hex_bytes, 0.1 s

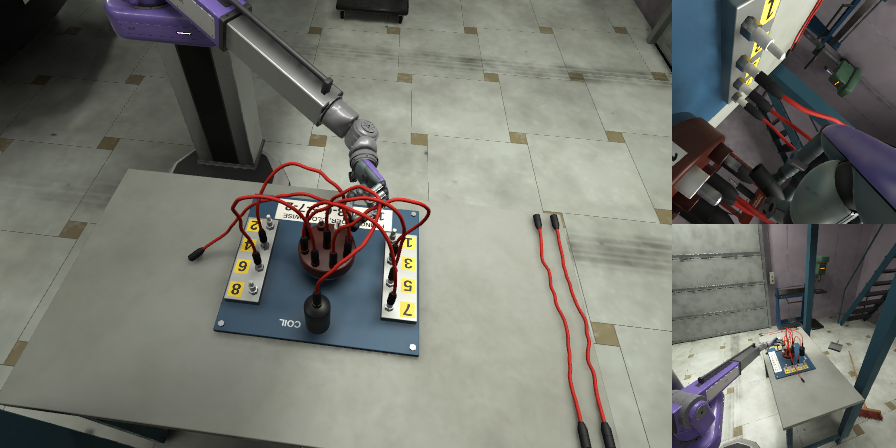R 52 670 486, -58 1 -82, 82 0 -58, 7, tips 18 36 122, 24 61 123, 5 55 123, -8 28 65, -16 31 56. Base. Camera 823, 2 82 57, 100 -2 0

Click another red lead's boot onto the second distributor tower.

80A807805800800800FFF7FC7F380D80080D800800800800800800800800800800800800800
